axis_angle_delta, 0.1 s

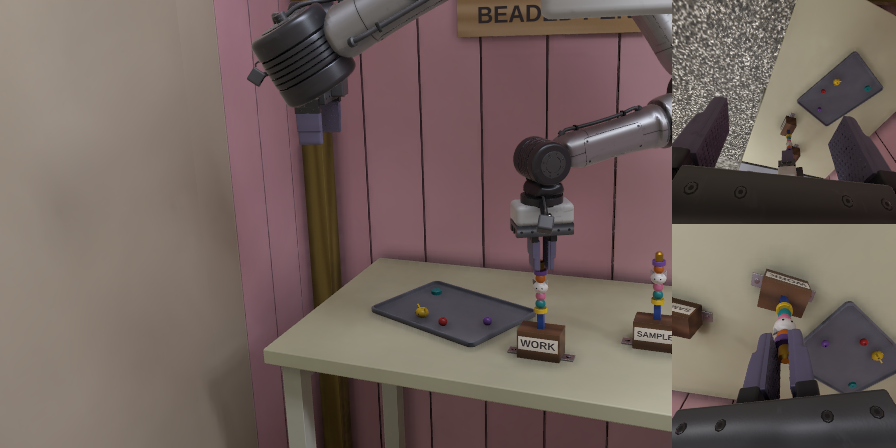R 97 -72 179, 0 0 -100, 96 29 0, 12. L 449 8 421, 0 0 -100, 0 -100 0, 94. Base. Camera 23 1317 665, 29 -92 -28, -96 -28 -6

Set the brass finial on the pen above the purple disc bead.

right position: 0.4 0.0 -0.1; rotation: 0.00 0.00 -1.00 27.0; gripper: 0.9
left position: 0.0 0.0 0.0
base: 0.0 0.0 0.0
